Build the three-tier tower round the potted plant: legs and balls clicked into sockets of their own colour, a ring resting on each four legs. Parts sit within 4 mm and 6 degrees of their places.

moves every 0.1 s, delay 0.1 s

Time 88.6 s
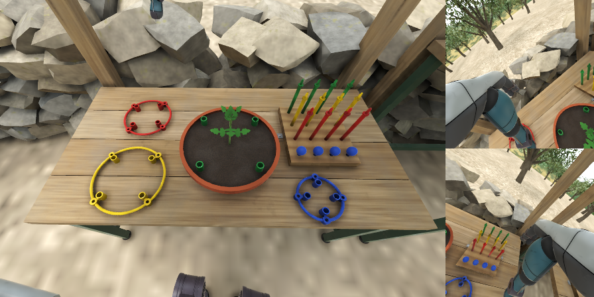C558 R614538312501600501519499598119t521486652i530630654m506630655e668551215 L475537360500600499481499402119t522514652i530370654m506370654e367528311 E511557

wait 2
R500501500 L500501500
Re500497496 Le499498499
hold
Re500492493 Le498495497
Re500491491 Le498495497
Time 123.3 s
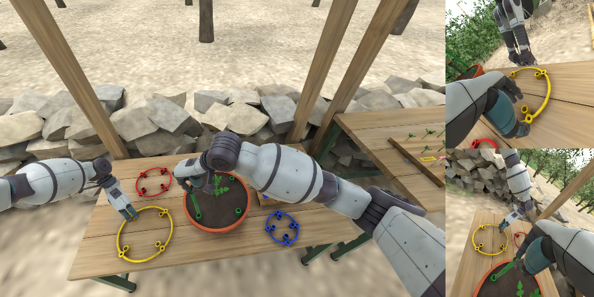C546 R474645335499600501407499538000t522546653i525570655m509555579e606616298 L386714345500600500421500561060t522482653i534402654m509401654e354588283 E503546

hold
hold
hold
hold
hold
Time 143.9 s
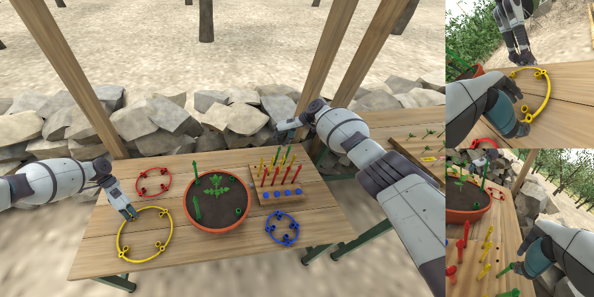C546 R583675426499600500407499538007t521539653i523578655m509554592e605596312 L386714344500600500421500561060t522482653i534402654m509401654e354588283 E503546

hold
hold
hold
hold
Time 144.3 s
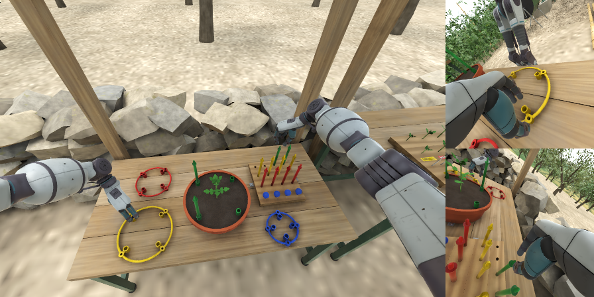C546 R583674426500600500407500538007t521539653i523578655m509554592e606596312 L386714344500600500421500561060t522482653i534402654m509401654e354588283 E503546

hold
R500504500
R500508500
R500513500
R500515500
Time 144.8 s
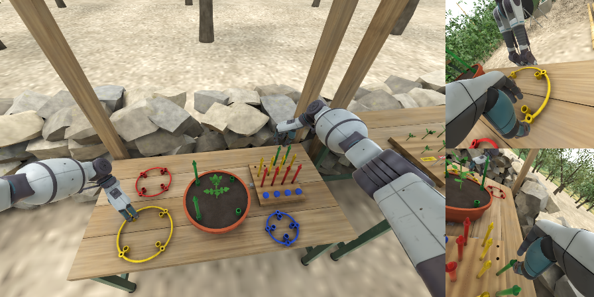C546 R583677426500600500407500538007t521539653i523578655m509554592e604597313 L386714344500600499421500561060t522482653i534402654m509401654e354588283 E503546

R500514500
R499510500
R500505500
hold
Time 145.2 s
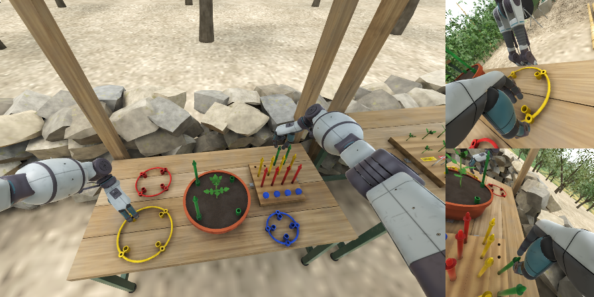C546 R583682426500600500407500538007t521539653i523578655m509554592e601598314 L386714344500600500421500561060t522482653i534402654m509401654e354588283 E503546

hold
Rt500502500i500497500
Rt501505500i501494500
Ri501494500
Rt500505500i501493500
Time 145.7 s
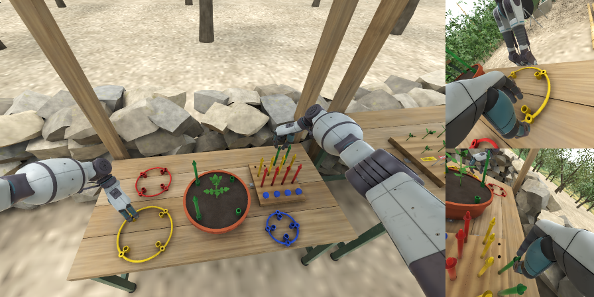C546 R583682426500600500407500538001t522542653i524573655m509554592e601598314 L386714344500600500421500561060t522482653i534402654m509401654e354588283 E503546

Rt500504500i501494500
Rt500502500
Rt500503499i500496498
Rt501507498i501493497m500500497
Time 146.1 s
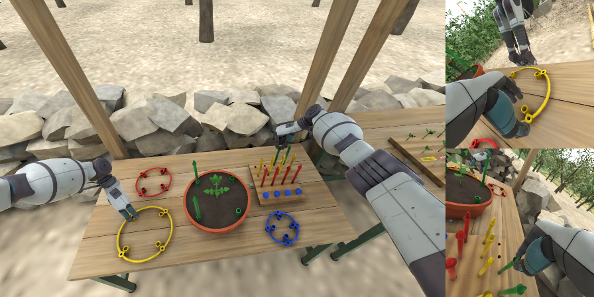C546 R583682426500600500407500538000t521543654i525569656m509554592e601598314 L386715344500600500421500561060t522482653i534402654m509401654e354588283 E503546

R500499500t501510496i501491496m500499496
R500494500t501509497
R500487500t501510497i502490497m500500496
R500474500m500500496e518492494
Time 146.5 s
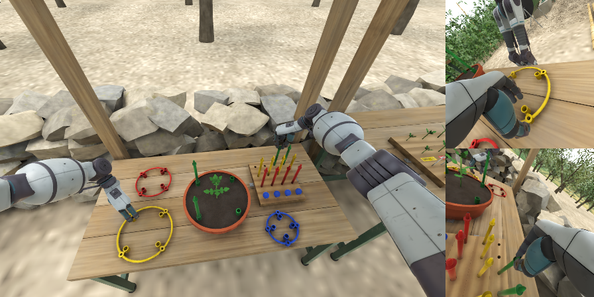C546 R583679426500600500407500538000t522545653i524569655m509554588e603598313 L386714344500600499421500561060t522482653i534402654m509401654e354588283 E503546

R500461500m500500496e524488493
R500450500m500500496e525485493
R500446499e523484494
R498444498t501509498m500500496e522483494
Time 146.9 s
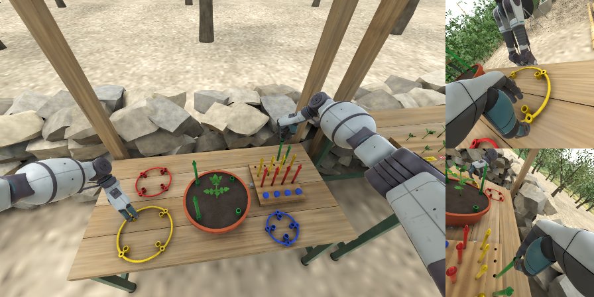C546 R583661426500600500407500538000t522545653i525569655m509554583e613592310 L386714344500600500421500561060t522482653i534402654m509401654e354588283 E503546

R496444495e522482494
R490446489
R485450483t501509497m500502498
R478456475
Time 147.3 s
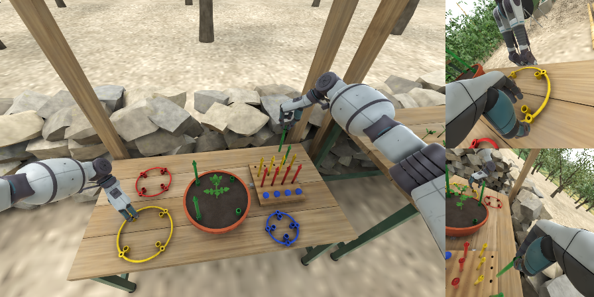C546 R579639422501600501407500538000t522545653i525569655m509554580e622586306 L386715344500600499421500561060t522482653i534402654m509401654e354588283 E503546

R472463468
R468474462e524498480
R466484459
R464493457
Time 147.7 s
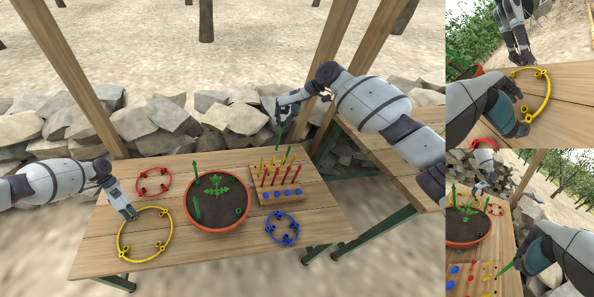C546 R567626408501600501408501538000t522545653i525569655m509556579e632585298 L386715345500600500421500561060t522482653i534402654m509401654e354588283 E503546

R464500455
R465505455
R466509454e513507482
R467512454
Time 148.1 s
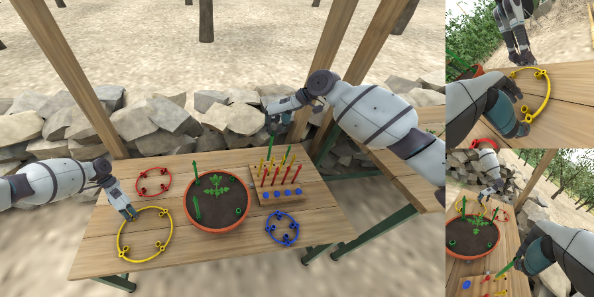C546 R552628390501600501408500538000t522545653i525569655m509556579e638588290 L386715344500600499421500561060t522482653i534402654m509401654e354588283 E503546

R468514454
R468516455
R469517455
R470518455
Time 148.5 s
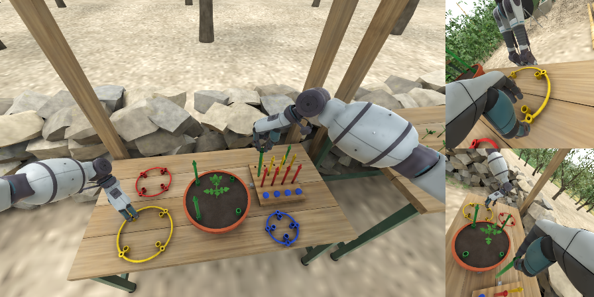C546 R539634371500600501408500538000t522545653i525569655m509556579e642593284 L386714344500600500421500561060t522482653i534402654m509401654e354588283 E503546

R470518454
R470518455e502510490
R470517456
R472516460
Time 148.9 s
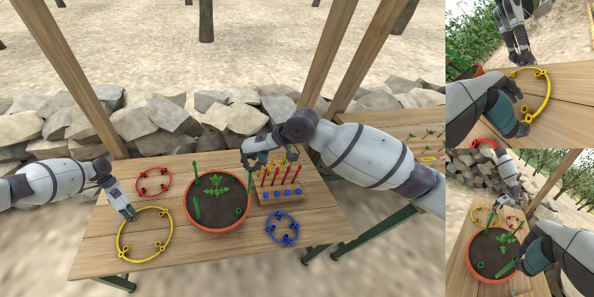C546 R527641353500600501408500538000t522545653i525569655m509556579e642597279 L386714344500600499421500561060t522482653i534402654m509401654e354588283 E503546

R475515465
R482510475
R489506485
R495503494
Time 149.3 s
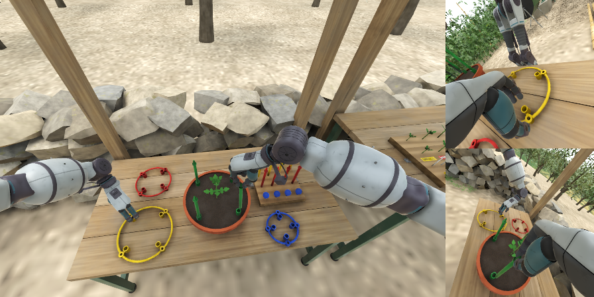C546 R519645342500600501408500538000t522545653i525569655m509556579e641601277 L386714344500600500421500561060t522482653i534402654m509401654e354588283 E503546

hold
hold
Rt502509498
hold
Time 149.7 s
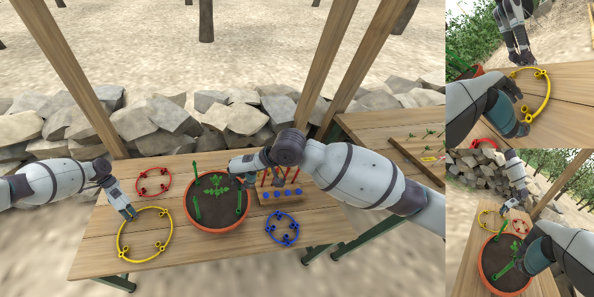C546 R518646341500600500407500538000t522545653i525569655m509556579e641602277 L386714344500600500421500561060t522482653i534402654m509401654e354588283 E503546

hold
hold
R499503499
R498507498
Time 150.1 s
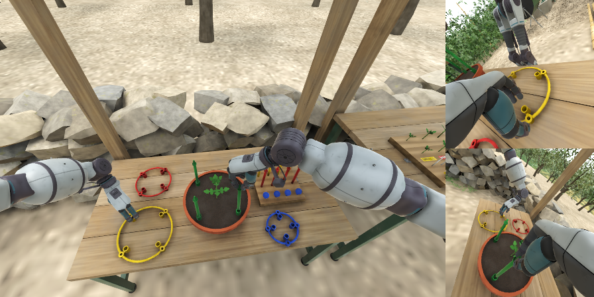C546 R518646341500600501407500538000t522545653i525569655m509556579e641602277 L386714344500600500421500561060t522482653i534402654m509401654e354588283 E503546

R498509498
R499509499
R500508500
R501508500
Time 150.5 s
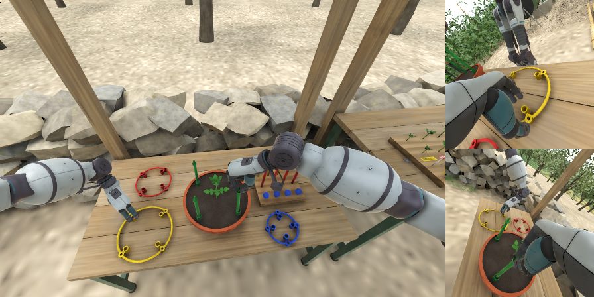C546 R517650340500600500407500538000t522545653i525569655m509556579e640604276 L386714344500600500421500561060t522482653i534402654m509401654e354588283 E503546

R501507500
R502509500
R502509500
Rt500509497
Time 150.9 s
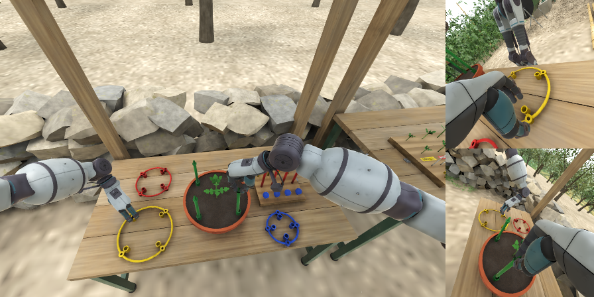C546 R518650341500600501407499538000t522545653i525569655m509556579e640604277 L386715344500600500421500561060t522482653i534402654m509401654e354588284 E503546

hold
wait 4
R501505500
R501501500
R501495501
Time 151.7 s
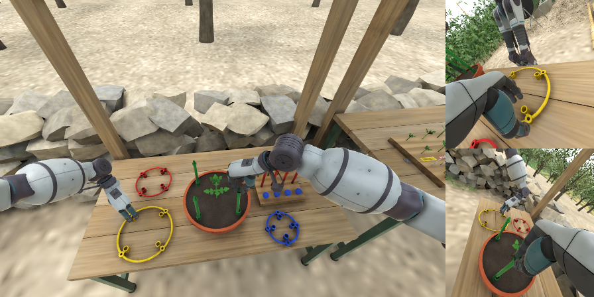C546 R518650341500600501407499538000t521545653i525569655m509556579e640604276 L386715344500600499421500561060t522482653i534402654m509401654e354588283 E503546

R500490501
R499487501
R499489499
hold
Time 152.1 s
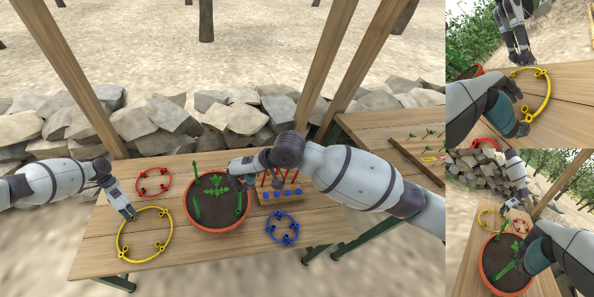C546 R518646341500600501407500538000t521545653i525569655m509556579e640602277 L386714344500600500421500561060t522482653i534402654m509401654e354587283 E503546

R500498500
hold
hold
R500501500
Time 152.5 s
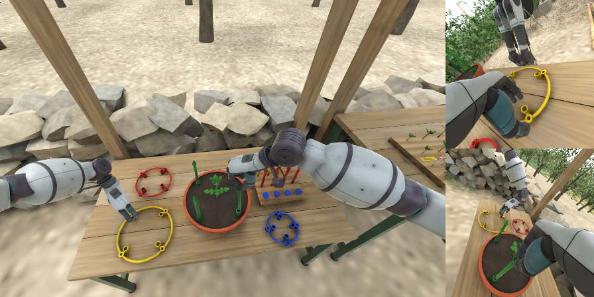C546 R518645340500600501407500538000t521545653i525569655m509556579e640602277 L386714344500600500421500561060t522482653i534402654m509401654e354588283 E503546

hold
hold
hold
R499505501
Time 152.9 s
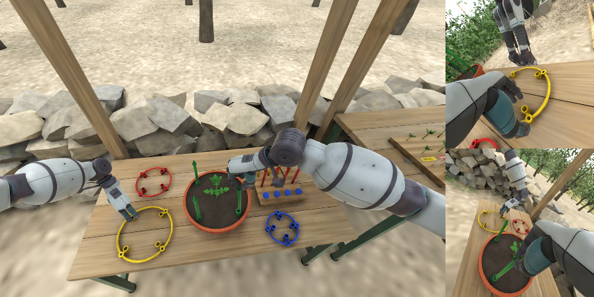C546 R518645341500600500407500538000t521545653i525569655m509556579e640602277 L386714344500600500421500561060t522482653i534402654m509401654e354588283 E503546

R497509501
R498511501
R499510500
R500510500
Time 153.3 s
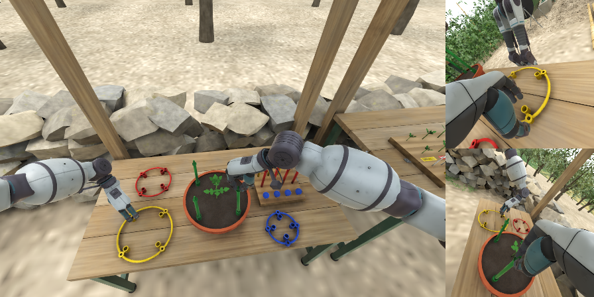C546 R517649341500600500407500538000t521545653i525569655m509556579e640604277 L386714344500600500421500561060t522482653i534402654m509401654e354588283 E503546

R500509500
R501508500
R502507499
hold
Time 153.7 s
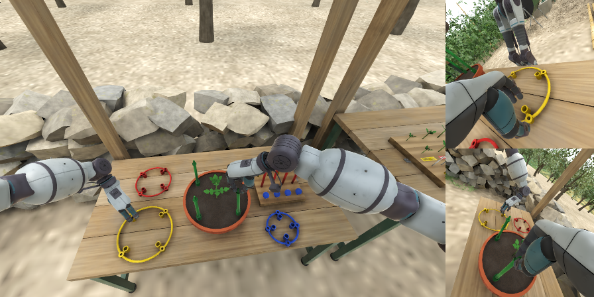C546 R517653341500600500407500538000t521545653i525569655m509556579e639605276 L386714344500600500421500561060t522482653i534402654m509401654e354588283 E503546

hold
hold
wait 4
R503503500
R506505499
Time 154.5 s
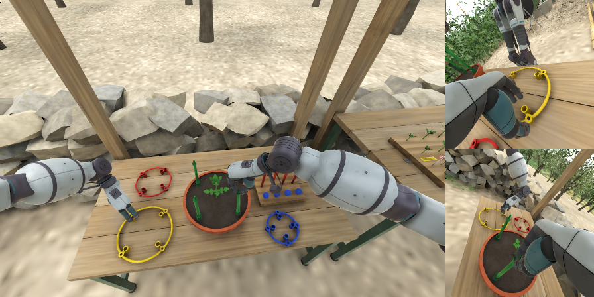C546 R518653341500600501407500538000t521545653i525569655m509556579e640605275 L386714344500600500421500561060t522482653i534402654m509401654e354588283 E503546

R507508499
R505509499
R503511499
R501513499
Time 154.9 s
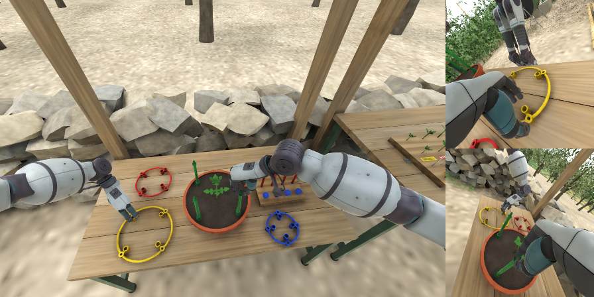C546 R520656341500600501407499538000t521545653i525569655m509556579e641605274 L386714345500600500421500561060t522482653i534402654m509401654e354588283 E503546

R501516500
R501518500
R501519500
hold
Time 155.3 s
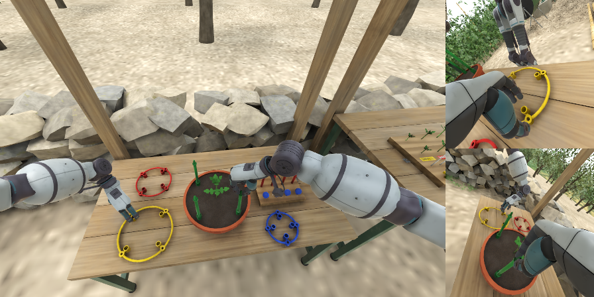C546 R520656342499600501407499538000t521544653i525567655m509556579e641606274 L386715345500600500421500561060t522482653i534402654m509401654e354588284 E503546

hold
hold
R502513500e500500500
R502508500
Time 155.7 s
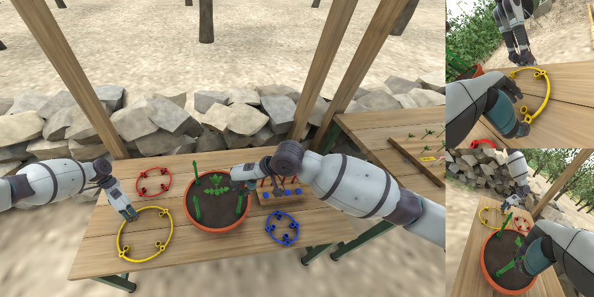C546 R520656341499600501407499538000t521544653i525567655m509556579e641605274 L386715344500600499421500561060t522482653i534402654m509401654e354588284 E503546

R502503500
R501499500t501508498i501493498
R501498500t500502499i500497499
Rt500499500i500499500
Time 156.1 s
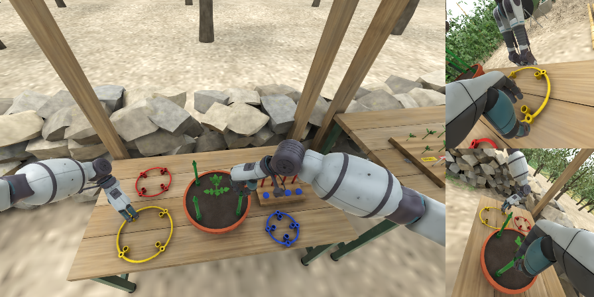C546 R520655340500600500407500538000t521544653i525568655m509556579e641604274 L386714344500600499421500561060t522482653i534402654m509401654e354587283 E503546

Rt500499500i500500499
Rt500499500i500500499
Rt500498500i500500499
Rt500496500i500502500
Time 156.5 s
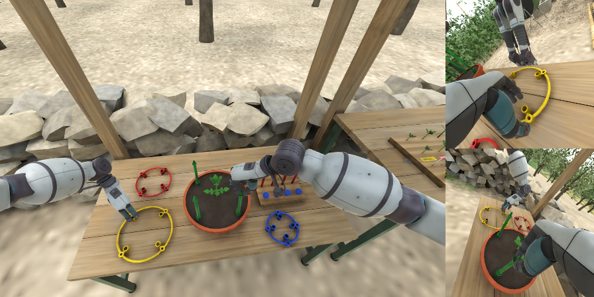C546 R520655340500600501407500538000t520542653i525570655m509556579e641604274 L386714344500600500421500561060t522482653i534402654m509401654e354587283 E503546

Rt500494500i499507500m500499503
Rt501496500i499509500m500500505
Rt501499500i499506500m500499510
R500500499
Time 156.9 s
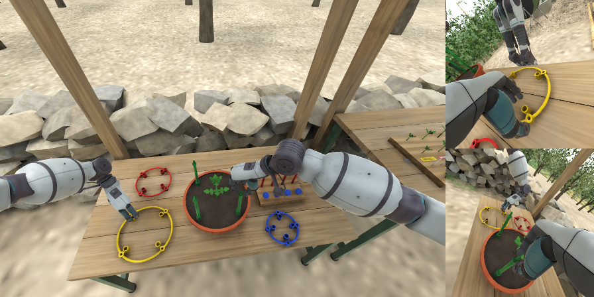C546 R520655340500600501407500538009t521537653i524579655m509555584e641604274 L386714344500600500421500561060t522482653i534402654m509401654e354588283 E503546

R500495500i499499500m499501505
R500488500i500499500m499500503
R502477503m500500503
R505469506
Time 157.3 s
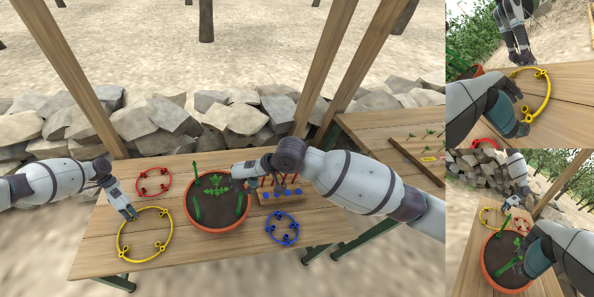C546 R520650341500600501407500538008t521538653i524578655m508555591e642602275 L386714344500600500421500561060t522482653i534402654m509401654e354588283 E503546

R513467515m500500502
R521473523
R530484533
R534494539
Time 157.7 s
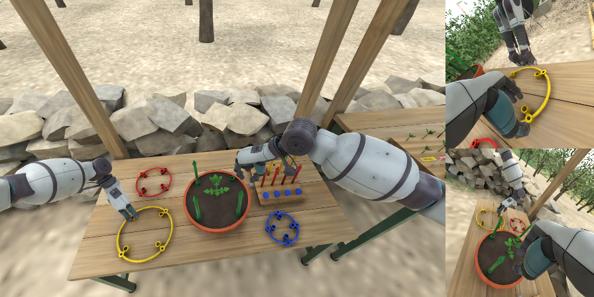C546 R528639349500600501407500538008t521538653i524578655m508554592e645596277 L386714345500600500421500561060t522482653i534402654m509401654e354588283 E503546

R536501542
R536505542
R536510542
R536513542e497496506
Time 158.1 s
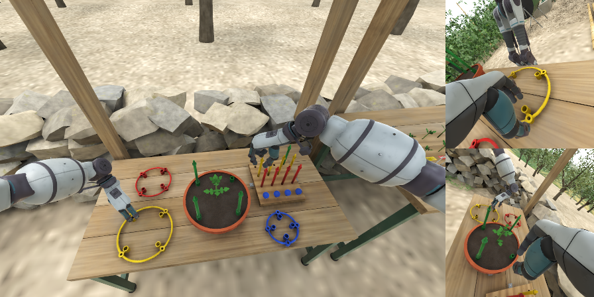C546 R543640366500600500407500538008t521538653i524578655m508554593e645594278 L386714344500600500421500561060t522482653i534402654m509401654e354588283 E503546

R536515541
R535516540
R534520539
R534522540
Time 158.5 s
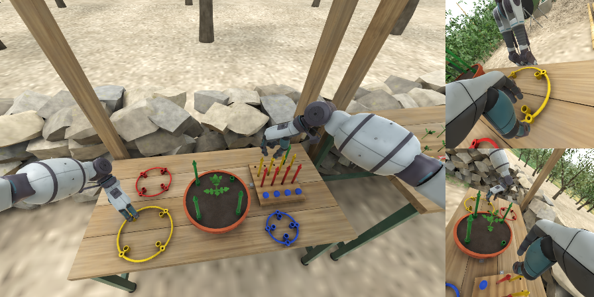C546 R558647383499600500407500538008t521538653i524578655m508554593e642594282 L386715345500600499421500561060t522482653i534402654m509401654e354588283 E503546

R534523539
R533524538
R533525538
R532525538e481503521
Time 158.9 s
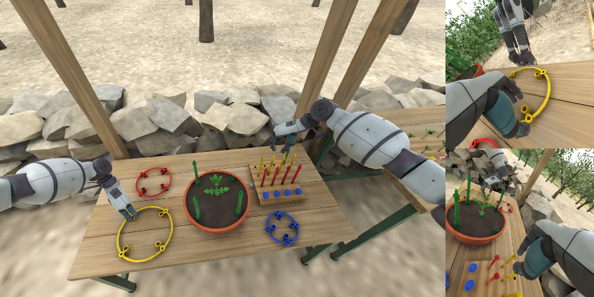C546 R572657399499600500407499538008t521538653i524578655m508554593e635597288 L386715345500600500421500561060t522482653i534402654m509401654e354588283 E503546

R532526538e478501524
R532525539
R533523540
R533522539
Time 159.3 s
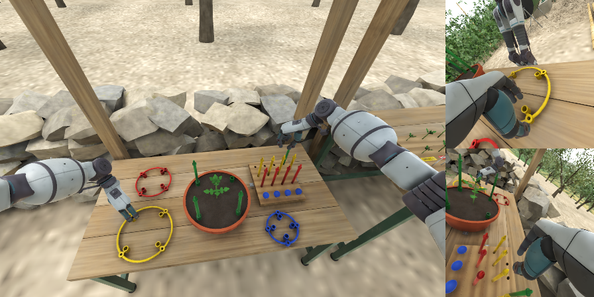C546 R585666415499600500407499538008t521538653i524578655m508554593e624597300 L386714344500600500421500561060t522482653i534402654m509401654e354587283 E503546

R529520533
R523515528
R518510522
R513507516
